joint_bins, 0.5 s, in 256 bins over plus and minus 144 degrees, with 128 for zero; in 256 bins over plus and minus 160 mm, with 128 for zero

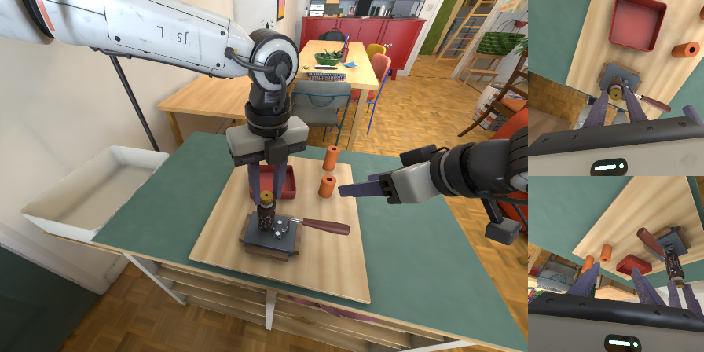R joints 107 72 -100 137 -109 61 -134, 456 -196 194, 58 27 -77, -43 90 -1, 75. L joints 125 9 -117 92 -55 72 92, 428 11 183, 0 0 -100, 40 -92 0, 38. Torso joints 310. Base. Camera 152 4 503, 72 3 -69, 5 -100 0

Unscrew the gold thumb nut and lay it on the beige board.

128 128 128 128 128 128 128 149 122 130 135 128 121 134 78 75 127 128 128 128
